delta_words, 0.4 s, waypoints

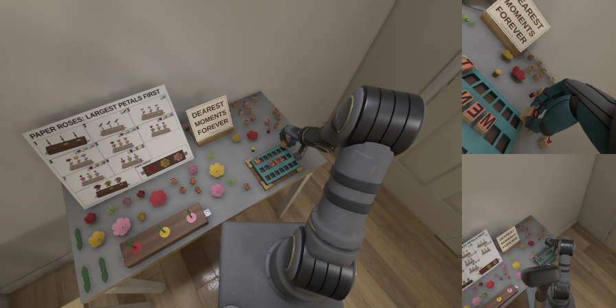R 211 663 483, -2 99 16, -48 -15 86, 15, tips 13 25 104, 20 52 105, 5 53 105. Base. Head 1 57. Camera 739, 0 84 54, 100 0 0

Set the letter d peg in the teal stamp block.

R right 1 down 17 tipnear 2 cw 3 tipleft 2 close 15t502510497i499494498m500495498
